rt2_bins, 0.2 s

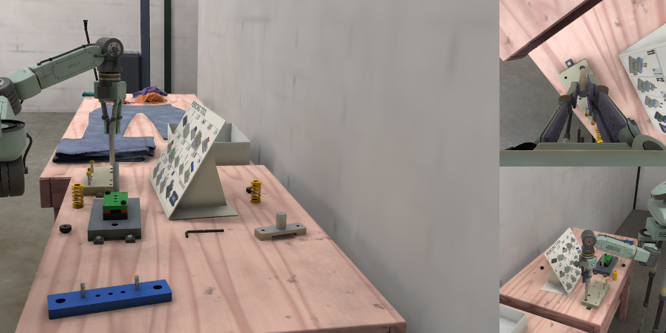R 642 391 158, 0 0 -100, 60 -80 0, 14. Base. Camera -3 -1259 497, 56 79 -25, 82 -58 4

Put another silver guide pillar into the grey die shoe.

0 116 112 137 128 128 128 234 128 128 128
